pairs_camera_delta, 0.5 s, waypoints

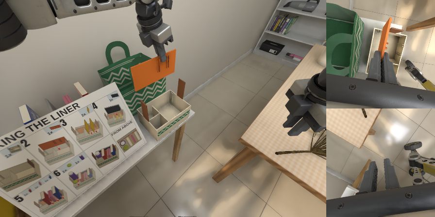R 340 51 357, 17 64 75, -5 77 -64, 15. L -4 -186 493, 23 47 85, 64 59 -50, 3. Base. Head 0 50. Camera 577, 0 -64 -77

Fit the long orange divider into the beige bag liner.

R: position x=+0 y=+0 z=+0 | L: position x=-1 y=+72 z=+92 rotation rx=+0.5 ry=+0.0 rz=-0.5 grip=-3 | base forward=+0 left=+0 turn_left=+0.0
